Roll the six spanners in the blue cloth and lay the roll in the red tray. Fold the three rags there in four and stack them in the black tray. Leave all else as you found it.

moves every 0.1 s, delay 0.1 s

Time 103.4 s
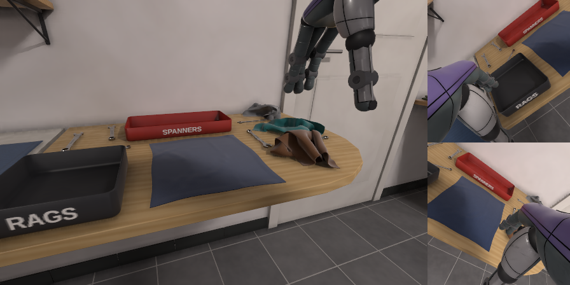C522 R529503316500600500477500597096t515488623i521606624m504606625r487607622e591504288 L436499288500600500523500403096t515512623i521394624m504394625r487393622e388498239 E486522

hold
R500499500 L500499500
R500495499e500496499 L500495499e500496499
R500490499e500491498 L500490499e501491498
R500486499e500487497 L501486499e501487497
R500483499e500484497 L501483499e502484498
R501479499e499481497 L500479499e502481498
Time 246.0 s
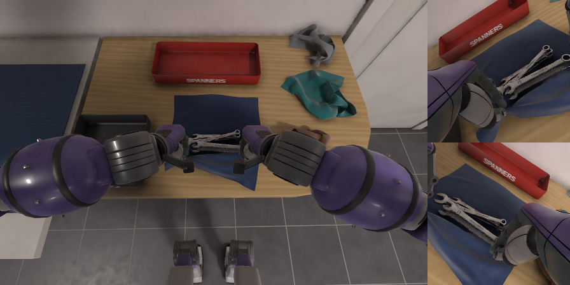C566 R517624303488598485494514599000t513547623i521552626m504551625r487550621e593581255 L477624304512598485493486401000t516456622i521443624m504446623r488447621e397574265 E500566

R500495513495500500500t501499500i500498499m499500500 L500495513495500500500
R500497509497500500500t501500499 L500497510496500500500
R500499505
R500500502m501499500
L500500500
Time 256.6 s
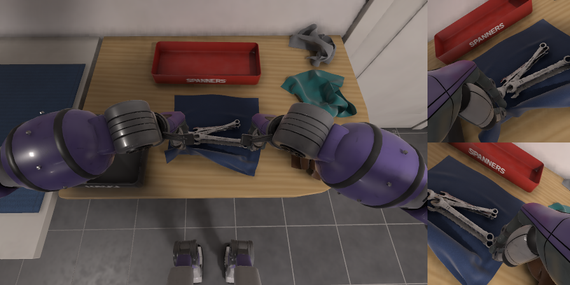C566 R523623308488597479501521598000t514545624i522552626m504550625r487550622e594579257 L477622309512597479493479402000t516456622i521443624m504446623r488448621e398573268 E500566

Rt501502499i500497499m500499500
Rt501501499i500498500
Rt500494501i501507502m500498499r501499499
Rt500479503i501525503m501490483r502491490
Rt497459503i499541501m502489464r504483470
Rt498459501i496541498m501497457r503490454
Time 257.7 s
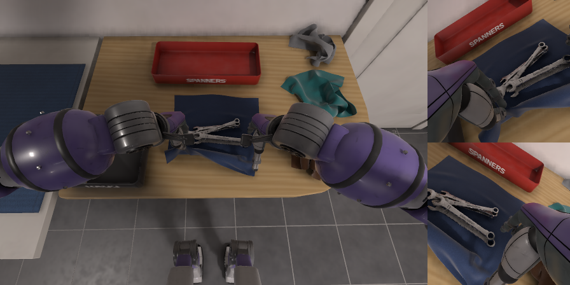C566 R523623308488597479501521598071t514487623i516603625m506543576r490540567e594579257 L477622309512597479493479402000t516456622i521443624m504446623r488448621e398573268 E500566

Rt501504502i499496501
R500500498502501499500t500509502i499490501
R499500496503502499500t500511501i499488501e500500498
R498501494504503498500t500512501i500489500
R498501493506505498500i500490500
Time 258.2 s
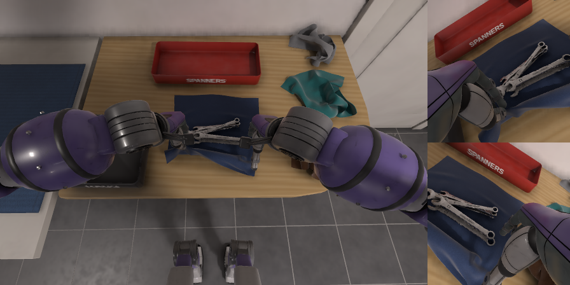C566 R522623307489598482503518598056t515497625i515592626m506543575r490540566e594580256 L477622309512597479493479402000t516456622i521443624m504446623r488448621e398573268 E500566

R497502492506505498500i500489500
R498501493506505498500t500503498i500490499
R498502494506505498500t500507499i500489500
R498502494506505497500t500510500i500495500
R498503494506505497500t500511500i500495500
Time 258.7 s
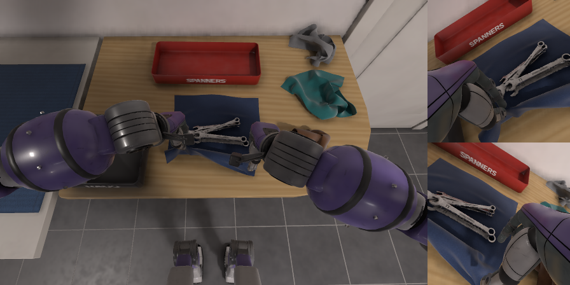C566 R521624304492599494513507599036t515508624i515576625m506543574r490540566e591584251 L477622309512597479493479402000t516456622i521443624m504446623r488448621e398573268 E500566

R499503494506505498500t500511500i500496500
R499503495506504498500t500501500i500499500
R499503495505503498500t500504499i500491498m501500499r500500499
R499504496503502499500t500502500i500499500m501500500
R500505496t500505500
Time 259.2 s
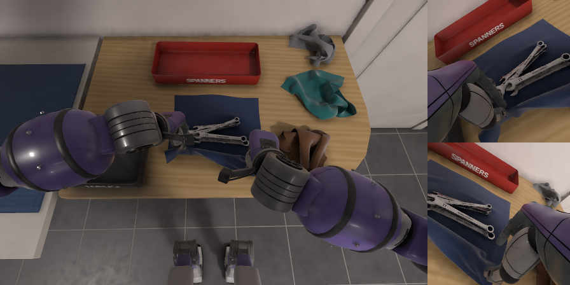C566 R521626301496600505520496598021t515519624i515569625m507543574r490540566e589586247 L477622309512597479493479402000t516456622i521443624m504446623r488448621e398573268 E500566

R500505497t500507499i500495499m500501500
R500506498t499500500i500501500
R500506499t500499500r500500501
R500506499t500499501
R500505500
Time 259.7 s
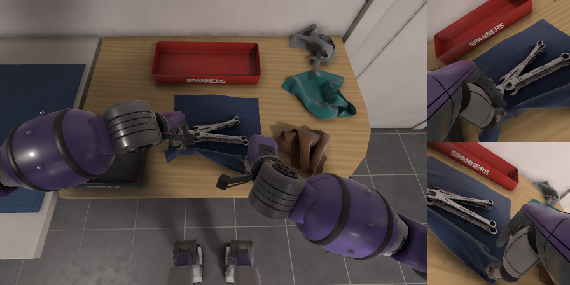C566 R521628300496600505520496598020t515522624i515571625m507544574r490540566e589587246 L477622309512597479493479402000t516456622i521443624m504446623r488448621e398573268 E500566

R500505500
R500505500
R500504500
hold
hold
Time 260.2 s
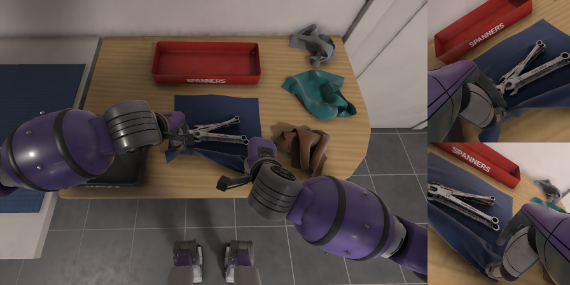C566 R521631300496600505520496598020t515523625i515572625m507544574r490540566e589587245 L477622309512597479493479402000t516456622i521443624m504446623r488448621e398573268 E500566

R500502500
R500505500
R500507500e501500502
R500507500
hold
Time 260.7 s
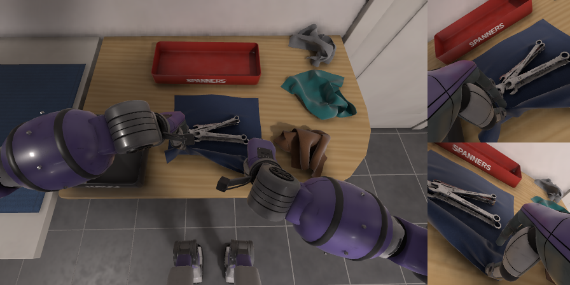C566 R521633300496600505520496598020t515523625i515572625m507544574r490540566e589587245 L477622309512597479493479402000t516456622i521443624m504446623r488448621e398573268 E500566

R500501500
hold
hold
hold
R500501500
R500502500t500499499
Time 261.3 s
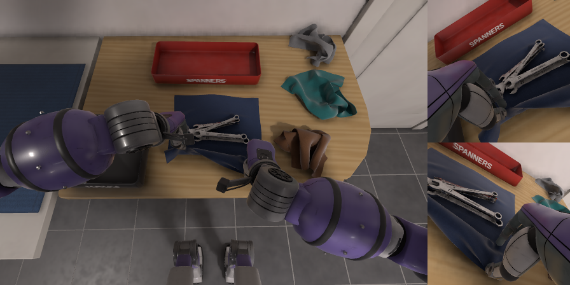C566 R521633300496600505520496598020t515523625i515572625m507544574r490540566e589587245 L477622309512597479493479402000t516456622i521443624m504446623r488448621e398573268 E500566

R500503500
hold
hold
R500503500t500504500i500495499r500500499
Rt501511499i501489498m500499497r500500497
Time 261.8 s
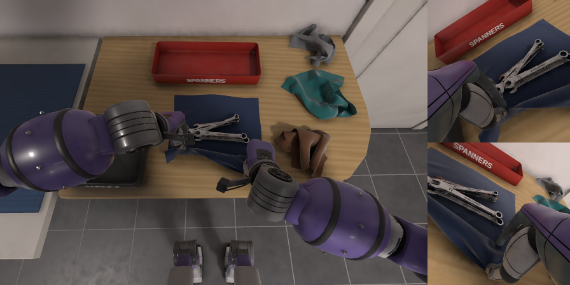C566 R521634300495600505520496598019t515523624i515570625m507544574r490540566e589587245 L477622309512597479493479402000t516456622i521443624m504446623r488448621e398573268 E500566

Rt502518497i502483496m500500497
Rm500500497r500500497
Rt500506499i500496499m500500497r500500497
Rt499498501i499503502m500500497r500500497
R500500500t499496502m500500497r500500497
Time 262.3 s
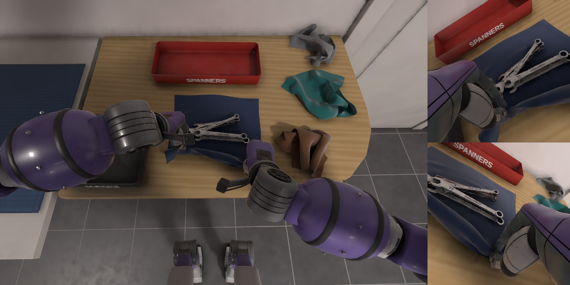C566 R521634300495600505520496598000t516538622i516558623m507544568r490540561e589587245 L477622309512597479493479402000t516456622i521443624m504446623r488448621e398573268 E500566

R500501500t500501500i500497500m500500497r500501497
R500502500t500505499i501493498m500500497
Ri501493498m500500497r500501498
Rt500505499r500501498
R501503500m500501498
Ri501495498r500501499
